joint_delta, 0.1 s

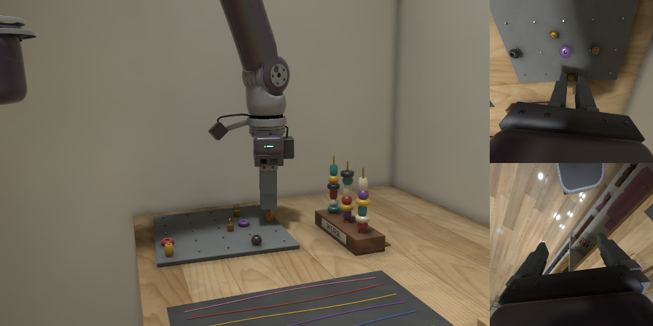R joints -13 4 41 115 0 20 13, 326 -126 221, 0 0 -100, 0 100 0, 94. L joints 66 57 26 75 -1 22 -36, 235 576 48, -1 -1 -100, -49 87 0, 20. Torso joints 820. Base. Camera 590 -124 291, -49 85 -21, 87 49 -4

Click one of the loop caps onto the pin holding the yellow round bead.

R500500500500500500501500 L500529498478500496500500 B500500500
